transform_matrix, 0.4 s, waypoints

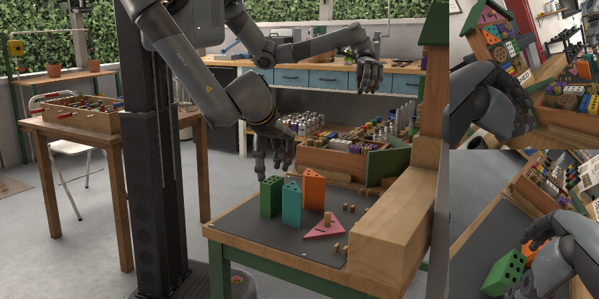R 435 -353 111, 0 1 -100, 27 96 1, 65, tips 16 6 124, 27 87 125, 6 87 125, -13 40 67. L 570 203 211, -7 -53 -85, -52 74 -42, 10, tips 17 -34 123, 25 -60 124, 6 -60 125, -14 -60 121. Base. Camera 702 -1224 441, -38 88 -29, 92 39 -3
right matrix: -0.963 0.268 0.000 0.435 0.268 0.963 0.013 -0.353 0.003 0.013 -1.000 0.111; gripper: 0.065; thumb: 0.016 0.006 0.124; index: 0.027 0.087 0.125; middle: 0.006 0.087 0.125; ring: -0.013 0.040 0.067
left matrix: -0.849 -0.524 -0.071 0.570 -0.414 0.741 -0.528 0.203 0.329 -0.419 -0.846 0.211; gripper: 0.010; thumb: 0.017 -0.034 0.123; index: 0.025 -0.060 0.124; middle: 0.006 -0.060 0.125; ring: -0.014 -0.060 0.121
base: 0.000 0.000 0.000

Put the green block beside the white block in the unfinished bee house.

right matrix: -0.965 0.262 -0.001 0.435 0.262 0.965 0.010 -0.352 0.003 0.009 -1.000 0.083; middle: 0.006 0.088 0.125
left matrix: -0.848 -0.524 -0.072 0.570 -0.414 0.741 -0.529 0.204 0.330 -0.419 -0.846 0.211; thumb: 0.016 -0.034 0.124; index: 0.024 -0.060 0.125
